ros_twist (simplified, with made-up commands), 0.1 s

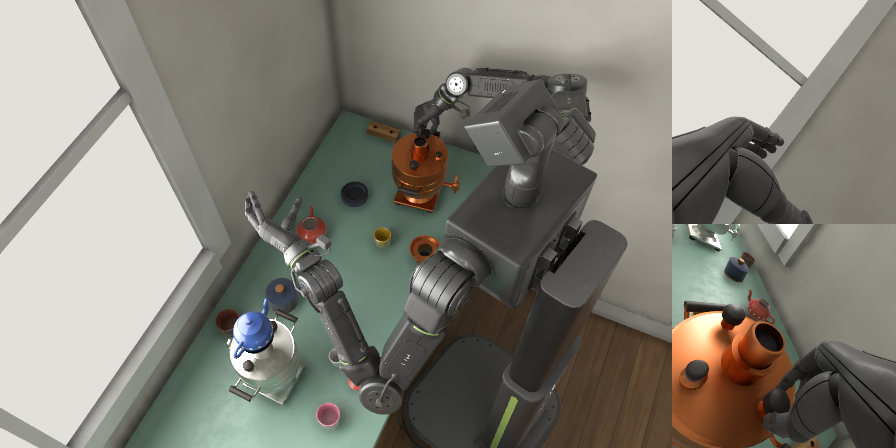R 517 -327 233, 1 2 -100, 62 79 2, 12, tips 11 21 105, 14 55 105, 5 37 59, -8 33 53, -18 33 48. L 454 276 639, 68 -73 1, -70 -65 -30, 81, tips 13 10 103, 18 -89 104, 3 -90 105, -11 -90 102, -24 -88 86. Base. Camera -231 704 1748, 41 -35 -84, -74 -66 -9

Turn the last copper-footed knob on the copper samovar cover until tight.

right_twist: {linear: {x: 0.000, y: 0.000, z: 0.000}, angular: {x: 0.00, y: 0.00, z: 0.00}}
right_gripper: {position: 0.018}
right_thumb: {thumb_x: -0.001, thumb_y: -0.014, thumb_z: 0.001}
right_index: {index_x: -0.001, index_y: 0.016, index_z: 0.001}
right_middle: {middle_x: 0.000, middle_y: 0.000, middle_z: 0.000}
right_ring: {ring_x: 0.000, ring_y: 0.000, ring_z: 0.000}
right_little: {little_x: 0.000, little_y: 0.000, little_z: 0.000}
left_twist: {linear: {x: -0.004, y: -0.001, z: 0.001}, angular: {x: 0.00, y: 0.00, z: 0.00}}
left_gripper: {position: 0.081}
left_thumb: {thumb_x: 0.000, thumb_y: 0.000, thumb_z: 0.000}
left_index: {index_x: 0.000, index_y: 0.000, index_z: 0.000}
left_middle: {middle_x: 0.000, middle_y: 0.000, middle_z: 0.000}
left_ring: {ring_x: 0.000, ring_y: 0.000, ring_z: 0.000}
left_little: {little_x: 0.000, little_y: 0.000, little_z: 0.000}
cmd_vel: {linear: {x: 0.000, y: 0.000}, angular: {z: 0.00}}
